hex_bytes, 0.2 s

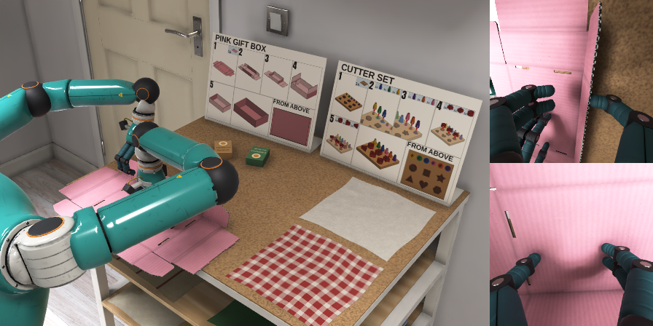R -231 879 1158, 0 100 1, -77 -1 64, 93, tips 0 -56 145, 12 52 146, -12 56 146. L -298 845 1312, -16 97 -18, 62 24 75, 44, tips 0 32 130, 12 -30 131, -12 -30 131. Base. Camera 897, 0 53 85, 100 0 0

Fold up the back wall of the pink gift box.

80080080080080080061B8008008008008008008008008007FC81D806800800800A60800800800800800800800800800800800800
